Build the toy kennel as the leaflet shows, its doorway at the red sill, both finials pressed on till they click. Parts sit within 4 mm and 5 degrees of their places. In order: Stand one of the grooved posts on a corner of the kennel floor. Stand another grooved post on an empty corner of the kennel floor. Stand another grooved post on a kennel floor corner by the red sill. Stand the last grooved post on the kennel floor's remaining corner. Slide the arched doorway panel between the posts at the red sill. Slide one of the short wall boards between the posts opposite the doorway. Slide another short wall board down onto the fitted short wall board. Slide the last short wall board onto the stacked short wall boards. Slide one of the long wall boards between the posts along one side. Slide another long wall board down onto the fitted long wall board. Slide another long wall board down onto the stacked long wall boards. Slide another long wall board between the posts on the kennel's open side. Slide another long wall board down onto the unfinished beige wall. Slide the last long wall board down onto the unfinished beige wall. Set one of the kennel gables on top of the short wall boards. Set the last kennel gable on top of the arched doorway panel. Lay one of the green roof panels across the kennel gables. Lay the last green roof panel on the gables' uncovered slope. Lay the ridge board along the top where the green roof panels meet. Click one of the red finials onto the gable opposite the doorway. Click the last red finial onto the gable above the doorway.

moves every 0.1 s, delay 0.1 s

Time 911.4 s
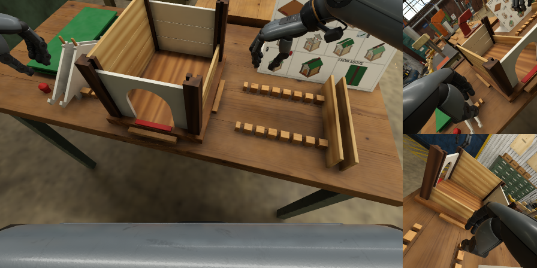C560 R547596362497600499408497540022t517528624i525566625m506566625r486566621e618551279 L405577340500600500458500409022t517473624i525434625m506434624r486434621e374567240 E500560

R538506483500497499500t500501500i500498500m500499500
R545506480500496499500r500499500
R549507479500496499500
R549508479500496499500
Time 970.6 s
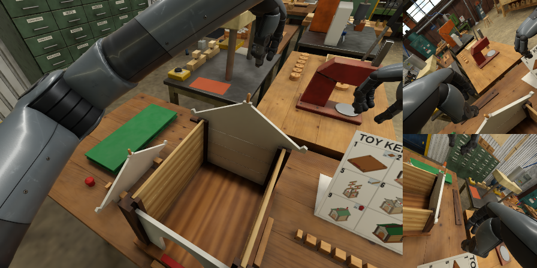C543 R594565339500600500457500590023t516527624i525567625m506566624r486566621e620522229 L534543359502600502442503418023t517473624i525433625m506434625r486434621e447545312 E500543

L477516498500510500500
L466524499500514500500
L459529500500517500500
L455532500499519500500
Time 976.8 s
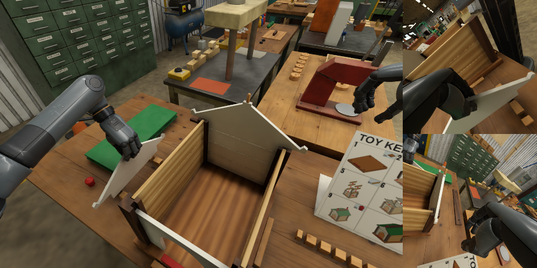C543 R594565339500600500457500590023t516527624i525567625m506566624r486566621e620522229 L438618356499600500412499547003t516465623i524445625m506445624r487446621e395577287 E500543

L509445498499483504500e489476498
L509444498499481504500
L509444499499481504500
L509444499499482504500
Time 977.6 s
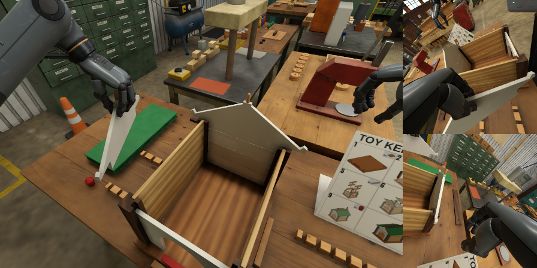C543 R594565339500600500457500590023t516527624i525567625m506566624r486566621e620522229 L445570355488599494401488497003t516465623i524445625m506445624r487446621e392557289 E500543

L509445498500482504500e506469507
L509445499499481504500e508466506
L514449498499481504500e509463504
L521457496499481504500
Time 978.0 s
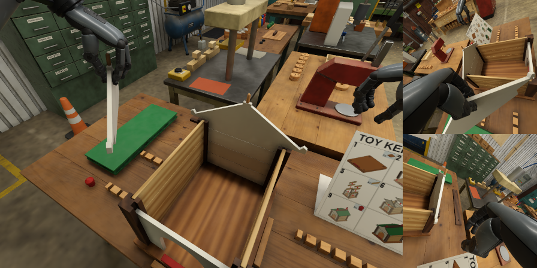C543 R594565339500600500457500590023t516527624i525567625m506566624r486566621e620523229 L449546354484598489406482470003t516465623i524445625m506445624r487446621e396542292 E500543

L532471494500481504500
L544487491500482504500
L552496490500482504500
L555499490499481504500
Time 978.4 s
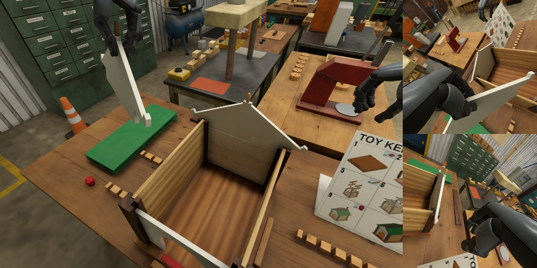C543 R594565339500600500457500591023t516527624i525567625m506566624r486566621e620522229 L465536351482597484420476446003t516465623i524445625m506445624r487446621e403535297 E500543

L555500489499481504500
L554500489500482504500e527479510
L547500490500485503500e524475505
L536499492500488502500e521481504
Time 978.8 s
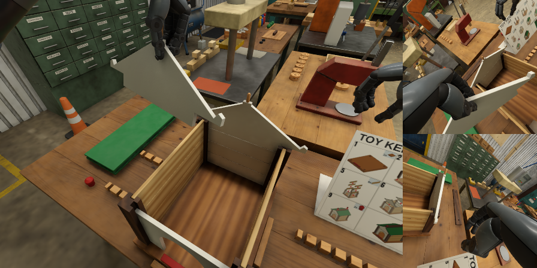C543 R594565339500600500457500590023t516527624i525567625m506566624r486566621e620522229 L488536346481596478439471427003t516465623i524445625m506445624r487446621e414527301 E500543

L522500495500492501500
L508500499
L500500500500499500500
hold
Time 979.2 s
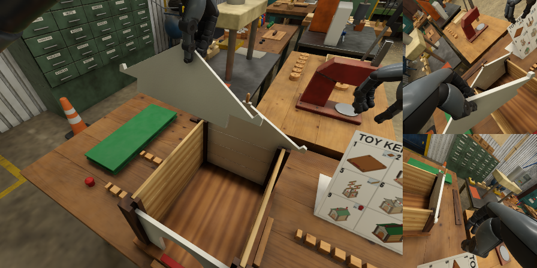C543 R594565339500600500457500590023t516527624i525567625m506566624r486566621e620522229 L496536344481595476447470421003t516465623i524445625m506445624r487446621e418525303 E500543

hold
hold
hold
L500499500
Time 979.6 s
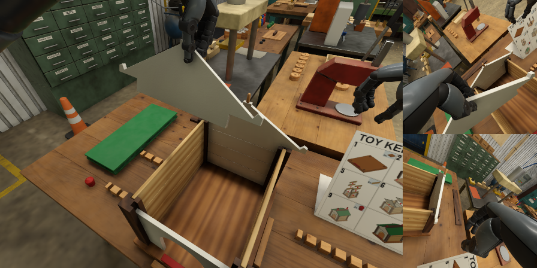C543 R594565339500600500457500590023t516527624i525567625m506566624r486566621e620522229 L496536344481595476447470421003t516465623i524445625m506445624r487446621e418525303 E500543

Lt508458476r501508496
hold
hold
hold
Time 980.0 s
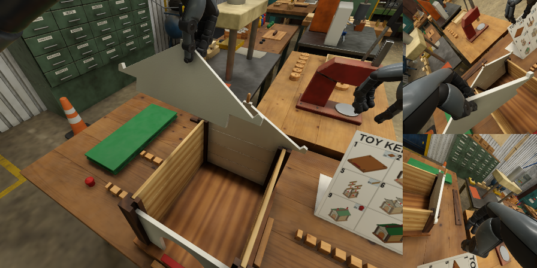C543 R594565339500600500457500590023t516527624i525567625m506566624r486566621e620522229 L496536344482595476447470421003t517465623i524445625m506445624r487446620e419525303 E500543

Lt508459477r500506497 B497500500
B487500500
B473500499
B459500499
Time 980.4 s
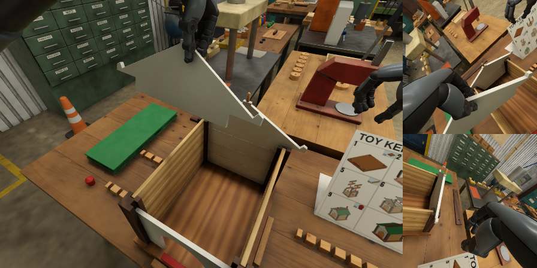C543 R594566338500600500457500590023t516527624i525567625m506566624r486566621e620522225 L496537344481595475447469421003t518465623i524445625m506445624r487446620e418525299 E500543

B449500498
B442500498
B439500499
B440500499
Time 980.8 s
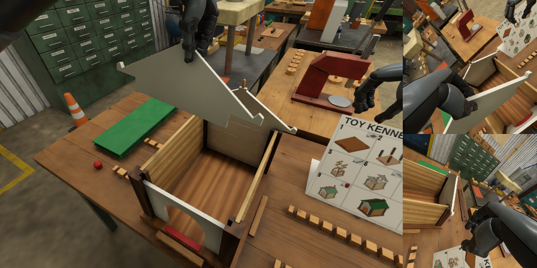C543 R594565339500600500457500590023t516527624i525567625m506566624r486566621e620522226 L496536344481595476447470421003t518465623i524445625m506445624r487447620e419525300 E500543

B444500499
B452500499
B463500500
B476500500
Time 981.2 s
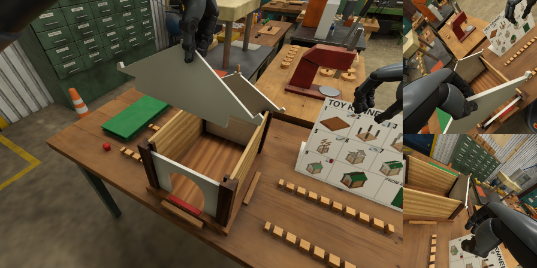C542 R594565339500600501457499590023t516527624i525567625m506566624r486566621e620523229 L496536344481595476447470421003t518465623i524445625m506445624r487447620e418525302 E500543

hold
hold
hold
L500501503499500500500
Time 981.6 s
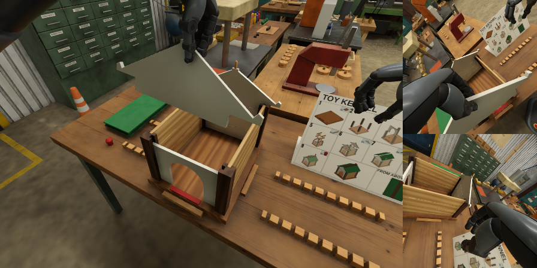C543 R594565339500600500457500590023t516527624i525567625m506566624r486566621e620522229 L496536344481595476447470421003t518465623i524445625m506445624r487447620e418525303 E500543

hold
hold
L500498497
Lt506459477
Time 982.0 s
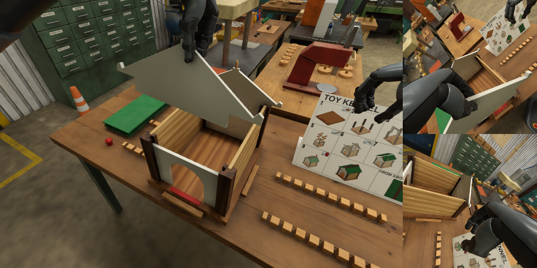C543 R594565339500600501457500590023t516527624i525567625m506566624r486566621e620522230 L496536344482595476447470421003t518465623i524445625m506445624r487447620e419525303 E500543

hold
hold
R500500499
R500504498e500505500 L500504498e500505500
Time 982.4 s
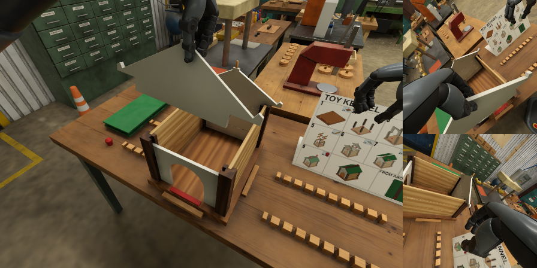C543 R594565338500600500457500590023t516527624i525567625m506566624r486566621e620522229 L496536344482595475447469421003t517465623i524445625m506445624r487446620e419525302 E500543

R500512499e500513500 L500512499e500513500
R500520500e500519500 L500521501e500520500
R500526501e500521500 L500525501e499523500
R500525501e500521500 L500525500e499523500
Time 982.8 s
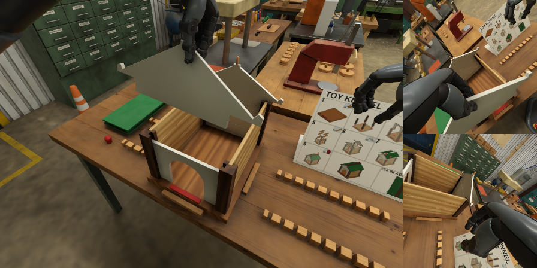C543 R594566338500600500457500590023t516527624i525567625m506566624r486566621e620524229 L496537344482595476447469421003t517465623i524445625m506445624r487446620e418527303 E500543

R500522500e500521500 L500522500e499521500
R500519499e500520500 L500519499e500520500
R500515499e500520500 L500514499e502518500
R500508500e500515500 L500507500e503511500
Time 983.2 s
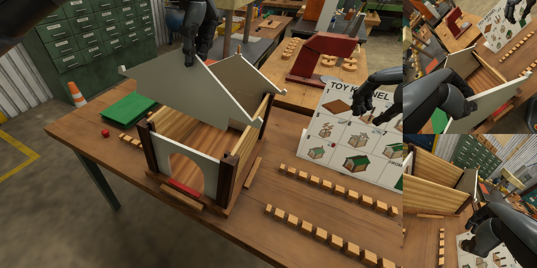C543 R594567339500600500457500590023t516527624i525567625m506566624r486566621e620524229 L496538344482595476447469421003t517465623i524445625m506445624r487446620e418527303 E500543

hold
hold
hold
hold
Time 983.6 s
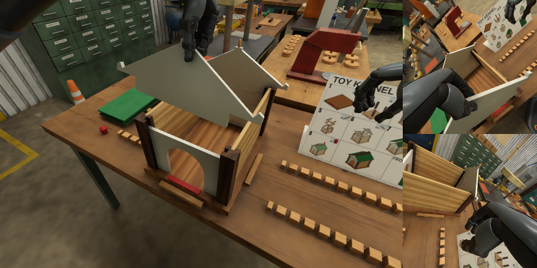C543 R594565339500600500457500591023t516527624i525567625m506566624r486566621e620522229 L496536344482595476447469421003t517465623i524445625m506445624r487446620e419525303 E500543

L499511499
L500522499
L500527500
L499526500
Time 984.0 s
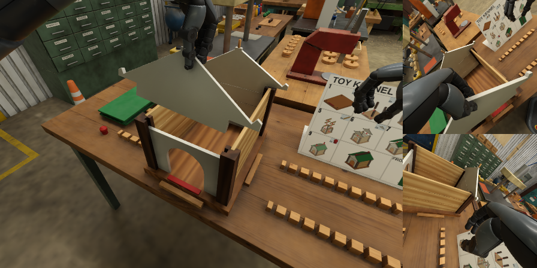C543 R594565339500600500457500590023t516527624i525567625m506566624r486566621e620522229 L496542344482595476447469421003t517465623i524445625m506445624r487446620e416529303 E500543

L499523499500500501500
R500500499 L500518499
L501511499
hold
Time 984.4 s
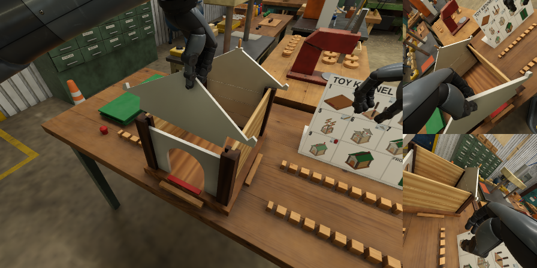C543 R594565339500600500457500590023t516527624i525567625m506566624r486566621e620522229 L496552344481595475447469421003t517465623i524445625m506445624r487446620e414533303 E500543

hold
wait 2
L500500501499499499500
L500501502499498499500
L500503503499498499500
